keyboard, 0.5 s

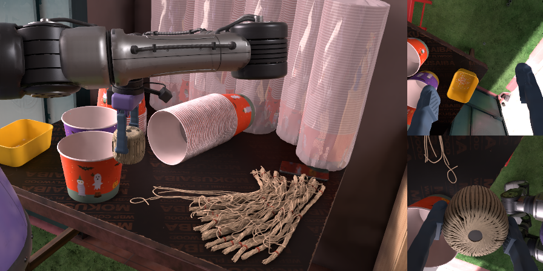R -140 442 898, 0 100 0, -18 0 -98, 70. L -564 211 919, 0 100 0, -94 0 -33, 100. Camera 659, 3 42 91, 100 -8 0

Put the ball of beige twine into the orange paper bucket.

R> a78 f2 w79 x10
